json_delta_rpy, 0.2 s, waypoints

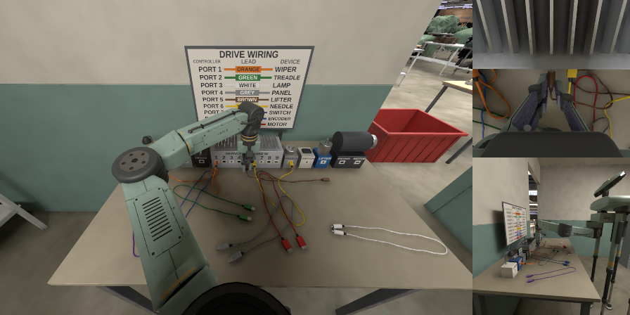R 766 -46 54, 3 1 -100, -1 -100 -1, 12. Base. Head 0 40. Camera 241 0 542, 77 0 -64, 0 -100 0

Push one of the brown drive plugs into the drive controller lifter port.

{"arm": {"position": {"x": 1.0, "y": -0.1, "z": 0.0}, "grip": 0.00}, "base": {"forward": 0.1, "left": 0.0, "turn_left": 0.0}}
